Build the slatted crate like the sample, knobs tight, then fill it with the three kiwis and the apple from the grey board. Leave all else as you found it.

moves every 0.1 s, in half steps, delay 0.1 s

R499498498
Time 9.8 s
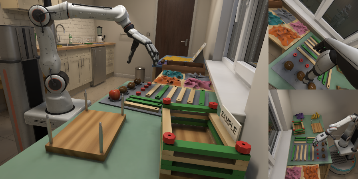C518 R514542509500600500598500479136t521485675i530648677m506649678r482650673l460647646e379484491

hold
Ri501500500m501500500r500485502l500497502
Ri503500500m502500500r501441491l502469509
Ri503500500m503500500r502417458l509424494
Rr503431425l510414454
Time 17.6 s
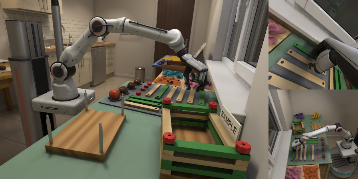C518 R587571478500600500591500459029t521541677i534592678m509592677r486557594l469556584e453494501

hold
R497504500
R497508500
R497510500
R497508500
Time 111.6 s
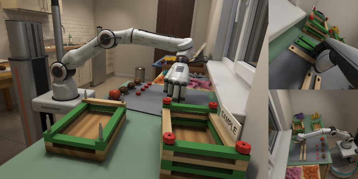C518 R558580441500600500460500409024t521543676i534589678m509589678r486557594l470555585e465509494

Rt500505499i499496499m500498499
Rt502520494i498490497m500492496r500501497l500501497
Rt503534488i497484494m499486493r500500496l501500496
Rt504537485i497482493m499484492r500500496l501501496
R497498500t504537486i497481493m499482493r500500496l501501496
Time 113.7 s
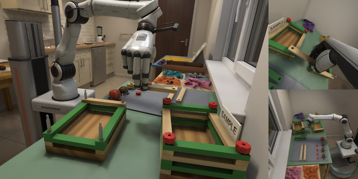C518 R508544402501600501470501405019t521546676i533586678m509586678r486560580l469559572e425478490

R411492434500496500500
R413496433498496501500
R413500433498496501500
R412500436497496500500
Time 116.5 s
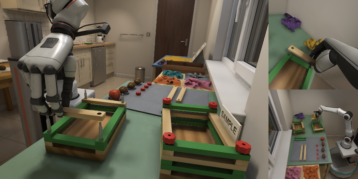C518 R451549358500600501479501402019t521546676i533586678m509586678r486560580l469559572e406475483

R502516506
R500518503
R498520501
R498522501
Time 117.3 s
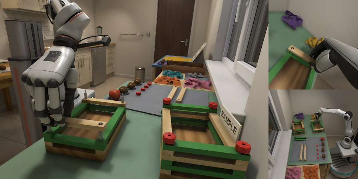C518 R451558359500600500480500402019t521546676i533586678m509586678r486560580l469559572e406475483

R498532501
R498520501
R498506501
R500500503
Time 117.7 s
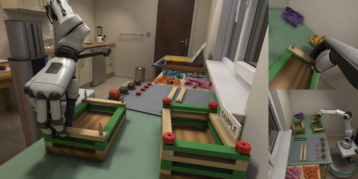C518 R451566359500600500480500402019t521546676i533587678m509587678r486561579l469559572e407475481

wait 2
Rt504528490i498486495m499487494
Rt501510497i499495498m500495498
Rt500499500i500501500m500501500
Rt500499500i500501500m500501500
Rt500499500i500502500m500502500
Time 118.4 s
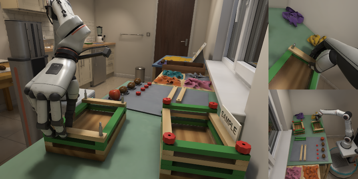C518 R451566359500600500480500402022t521544676i533588678m509587678r486561579l469559572e407475481

Rt500499500i500502500m500502500
Rt500497500i500503500m500503500
hold
R498496501r500499502l500499502
R498476501r500499505l500498505
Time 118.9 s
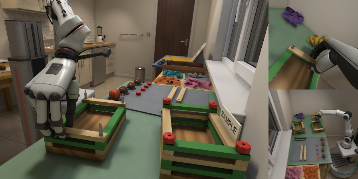C518 R451566359500600500480500402029t521541676i533592678m509591678r486561579l469559572e407475481

R498452501t500501500r500496506
R501422504r500498508l501498507
R506404510500498500500r500499505l501500505
R529412530501488502500r500500503l500500504
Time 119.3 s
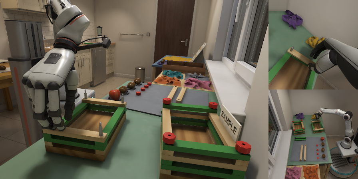C518 R451557359501600499480500402029t521541676i533592678m509592678r486557586l469557578e406474483

R553438555501480502500r500500503l500500502
R569466573501476502500l500500502
R575486580502476499500r500500503l501500502
R577498579502476499500r500500503
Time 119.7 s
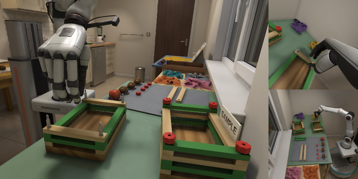C518 R461542369500600500492500400029t521541676i533592678m509592678r486557591l469556582e404472491

R578500581502474499500l501499501
R576502582503476500500
R576502582502476499500
R577508579502476499500
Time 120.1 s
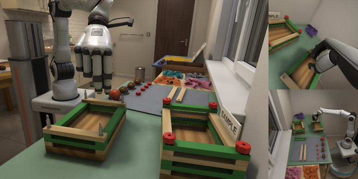C518 R478542386499600500511500401029t521541676i533592678m509592678r486557594l470556584e403471497

R578510581503474497500
R578516581503474497500
R575520580502476499500
R576524582502476499500
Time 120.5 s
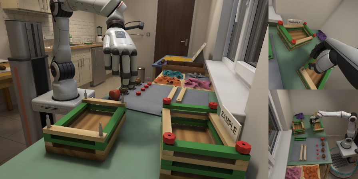C518 R495544403500600500529500404029t521541676i533592678m509592678r486557594l470556584e403470501

R577524579503476497500
R575524578503474497500
R575524578502474499500
R574524579502476499500
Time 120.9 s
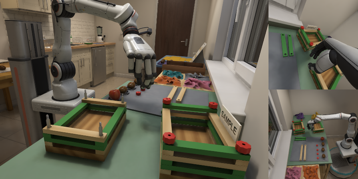C518 R512549420499600500546500411029t521541676i533592678m509592678r486557594l470556584e405471502

R574524579503476497500
R575524578503476497500
R575522578502476499500
R575522578502476499500
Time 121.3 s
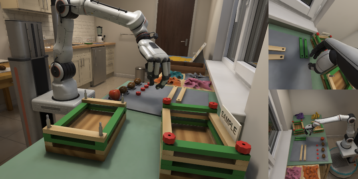C518 R529554437499600500561501421029t521541676i533592678m509592678r486557594l470556584e412472501

R574524579502476496500
R574524576502476496500
R574522576502476499500
R575522578502476499500
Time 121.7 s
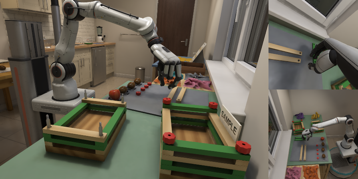C518 R545559454499600499575500434029t521541676i533592678m509592678r486557594l470556584e420474501

R575524580502474496500
R574524579502476496500
R573522575503476497500
R565526566503478497500
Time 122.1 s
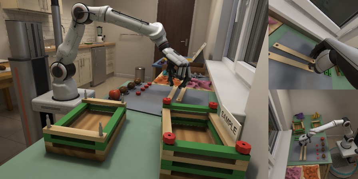C518 R562565471499600499586501448029t521541676i533592678m509592678r486557594l470556584e432479503

R553528555502484496500
R534526536502490496500
R519522518
R505514506
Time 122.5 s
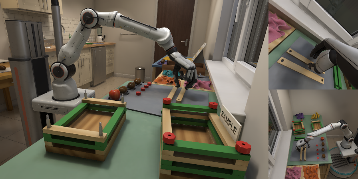C518 R573570483499600500591501460029t521541676i533592678m509592678r486557594l470556584e441484504

R500504500
hold
hold
hold
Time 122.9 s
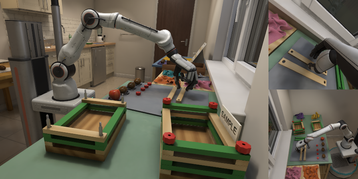C518 R575572484500600500592500460029t521541676i533592678m509592678r486557594l470556584e442485504

hold
hold
R496498498
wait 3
R494510500
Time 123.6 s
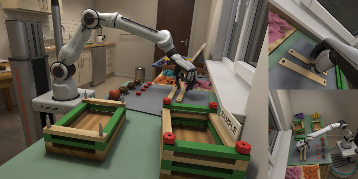C518 R574572484500600500592500460029t521541676i533592678m509592678r486557594l470556584e442484504

R493522501498502501500
R494528500
R497526500500500500500
R499522498
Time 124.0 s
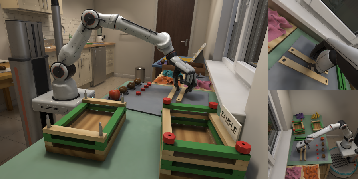C518 R574576484499600500591501459029t521541676i533592678m509592678r486557594l470556584e442485504

R499516498
R497508500
R497502500
Rt500499500
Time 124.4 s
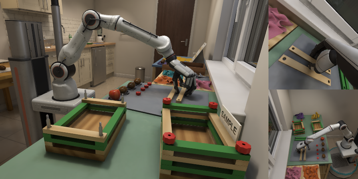C518 R574580484500600500591500459029t521542676i533592678m509592678r486557594l470556584e443485504

hold
Rt500502500i500497500m500497500
Rt500504500i500495500m500495500
Ri500495500m500495500
Rt500504500i500494500m500495500
Rt500505499i500497499m500497499
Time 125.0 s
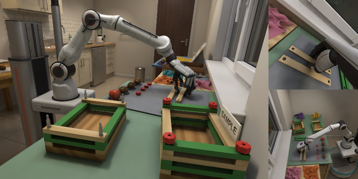C518 R574580484500600500591500459024t521543677i534588678m509588678r486557594l470556584e443485504

Rt502520494i499491497m500491496r500501497l500500498
Rt503533488i497485494m499485493r500500496l501500496
Rt504537485i497483493m499483491r500500496l501501496
R496500498t504537486i497481494m499482492r499500496l501501496
R491484492i497481494m499482492r499500496l501501496
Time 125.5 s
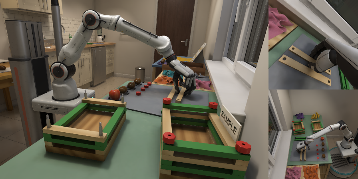C518 R574580484499600500591500459020t521545676i533586678m509586678r486557590l470556581e443486504

R481466482r500501496
R463454461500498500500r500501496l500501497
R445454439500496500500r500501496l500501497
R436458426502496499500
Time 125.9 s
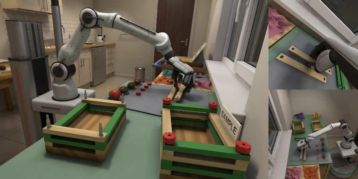C518 R570575480499600500592501460020t521545676i533586678m509586678r486558585l470557577e439483503

R432462421500496500500i497481493r500501497l500501497
R432468421501496502500
R432468421501494502500r499502498l500501498
R433468423
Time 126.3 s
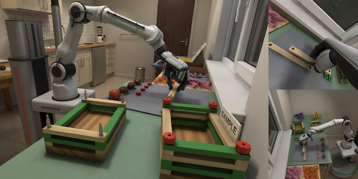C518 R556567464500600500593500463019t521545676i533586678m509586678r486559581l469559573e426477499

R433466423498496501500
R430468423500494503500r500502499
R432468424
R430468423500496503500
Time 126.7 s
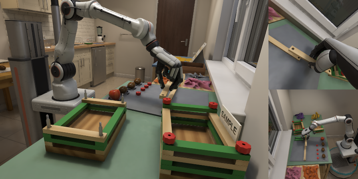C518 R541560447500600500594500467019t521545676i533586678m509586678r486560580l469559572e417474497

R430466423498496501500
R432466421500496500500
R433470423501496502500
R432470421500496503500
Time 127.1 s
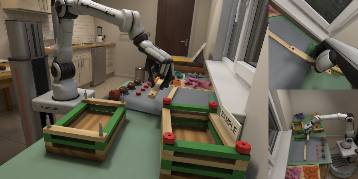C518 R526553430501600500595499470019t521545676i533586678m509586678r486561580l469559572e411472496

R430472423500496503500
R432478424498494501500
R432484421
R429490418500496503500
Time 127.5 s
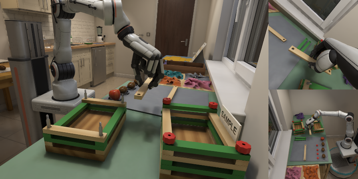C518 R512548413501600500597499474019t521545676i533586678m509586678r486561580l469559572e408473492

R429494421500496503500
R430500423501496502500
R432500424500496500500
R440504431498496501500
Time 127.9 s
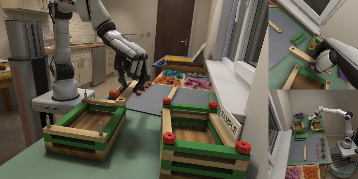C518 R494546394501600501597500477019t521545676i533586678m509586678r486561580l469559572e408475483

R450506445
R466512464500498503500
R480514480
R491508492
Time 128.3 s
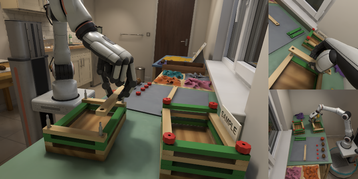C518 R485548383500600500598500479019t521545676i533586678m509586678r486561580l469559572e407477478

R497500500
hold
R500498503
hold
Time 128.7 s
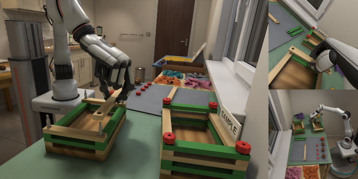C518 R484549382500600500598500480019t521545676i533586678m509586678r486561580l469559572e408477477

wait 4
R501498504
hold
hold
hold
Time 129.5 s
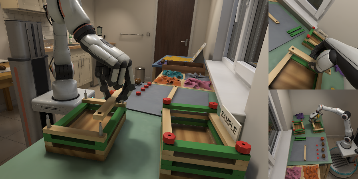C518 R485549383499600500598501480019t521545676i533586678m509586678r486561580l469559572e408477477

R500504503502500499500
R501510504
R501516504500502497500
R500518503
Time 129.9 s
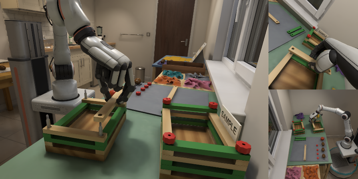C518 R485551383500600501598500479019t521545676i533586678m509586678r486561580l469559572e408477477

R497522503500500500500
R498524501
R500526503
R500528503
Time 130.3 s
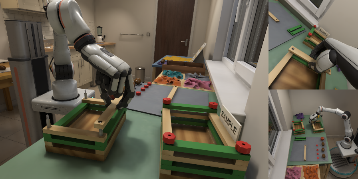C518 R485557383501600501598500479019t521545676i533586678m509586678r486561580l469559572e408477477

R498526501
R498520501
R498510501
hold
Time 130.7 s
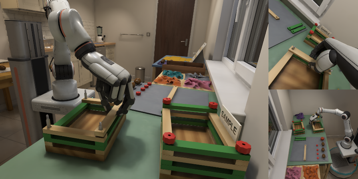C518 R485562383501600501598500479019t521545676i533586678m509586678r486561580l469559572e408478476

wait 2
Rt502519494i499490497m499491496
Rt500501500i500499500m500499500
Rt500499500i500501500m500501500
Rt500499500i500502500m500502500
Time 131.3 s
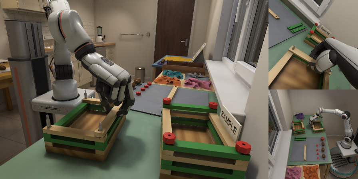C518 R485562383501600501598500479022t521544677i534587679m509587678r486561580l469559572e408478476

Rt500499499i500502499m500502499
Rt500498500i500502500m500502500
Rt500497500i499503500m500503500
Rt500498500r500500501l500500501
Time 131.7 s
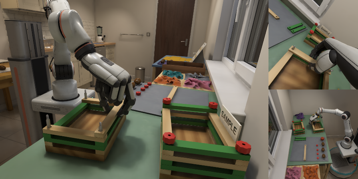C518 R485562383501600501598500479027t521542676i534590678m509590678r486561580l469559572e408478476

R502488506t500499500i500502500r500500504l500499502
R506470510t500501500r500497508l501497508
R517448525r500498505l501498505
R531434545498502501500r500497508l502497505
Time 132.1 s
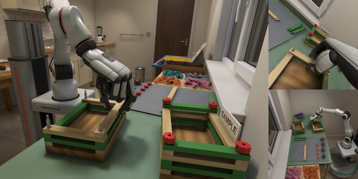C518 R486558384501600501598500479030t521540676i533592678m509592678r486559586l469557577e408477477

R542436564498504501500r500498506l501498504
R553448576498504501500r500498505
R557466581500504500500r500500503l500500503
R561482585500504500500
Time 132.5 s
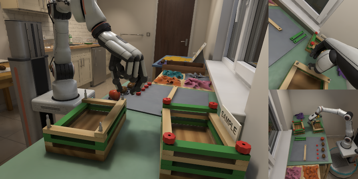C518 R496546398500600500597500476030t521541676i533592678m509592678r486557592l470554582e407474486

R562496589l500501502
R560504588500502500500
R559512586502504499500
R559518586502504499500
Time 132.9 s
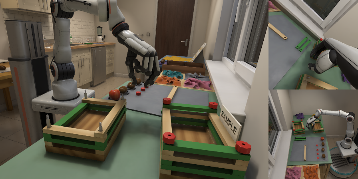C518 R510546417499600500596501474030t521541676i533592678m509592678r486557594l469555584e406472495

R559522586500504497500
R559522584500504497500
R558524582
R559526586500504500500
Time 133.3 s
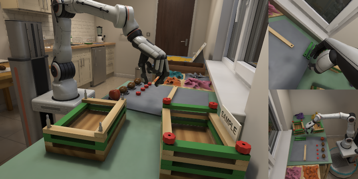C518 R523551435499600500595501470030t521541676i533592678m509592678r486557594l469555584e407471499

R558524585
R559524584500504497500
R559526584500504497500
R558526585502504499500
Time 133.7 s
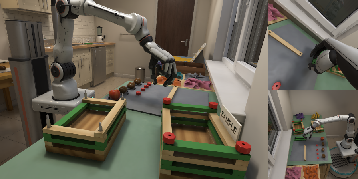C518 R536557453499600500594501467030t521541676i533592678m509592678r486557594l469555584e411472501

R556524583502504499500
R558524582500504497500
R559524584
R558526585500502497500
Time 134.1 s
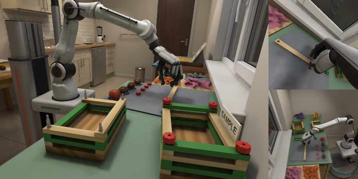C518 R549563472499600500593501464030t521541676i533592678m509592678r486557594l469555584e418474503

R553526576502504499500
R545528564502504499500
R531528545
R516524528
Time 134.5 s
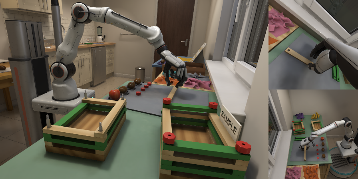C518 R561569487499600500592501462030t521541676i533592678m509592678r486557594l470555584e429477505

R506516510
hold
hold
hold
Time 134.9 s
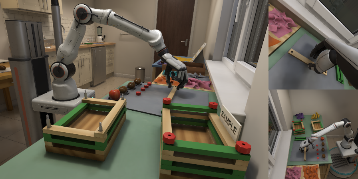C518 R563572490499600500592501462030t521541676i533592678m509592678r486557594l470555584e432478506

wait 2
R497498500
hold
R496498498
hold
R497498497
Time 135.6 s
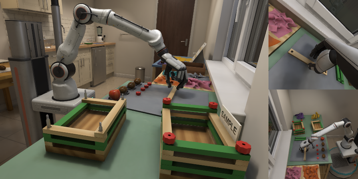C518 R562572490500600500592501462030t521541676i533592678m509592678r486557594l470555584e431478506

hold
hold
R496510501
R494520500
R496526501
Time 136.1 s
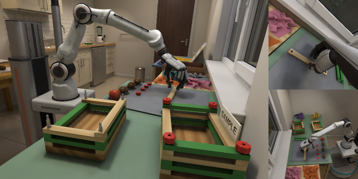C518 R562573489499600500592501462030t521541676i533592678m509592678r486557594l470555584e431478506

R497524500
R497522500
R499518498
hold
